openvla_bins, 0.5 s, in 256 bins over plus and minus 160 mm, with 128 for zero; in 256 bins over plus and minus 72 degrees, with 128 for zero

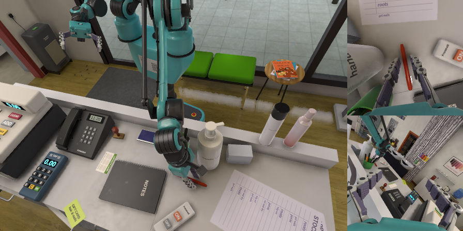R -364 -267 781, 30 79 -54, -91 6 -41, 116. L 74 235 718, 35 65 68, -39 76 -52, 29. Camera 743, -10 -60 -79

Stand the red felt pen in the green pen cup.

128 128 128 128 128 128 255 104 120 135 118 149 115 64
